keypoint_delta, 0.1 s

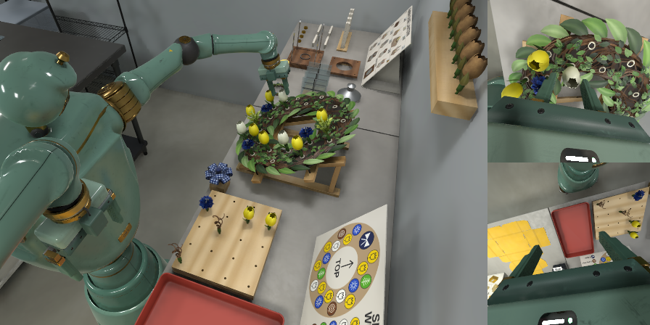R -273 539 286, 0 100 0, 35 0 94, 110. L 137 787 1080, 31 94 -11, 89 -33 -32, 47. Base. Camera 971, -1 75 67, 100 1 0

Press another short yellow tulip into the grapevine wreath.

R500500500 L486469497499501499499500499
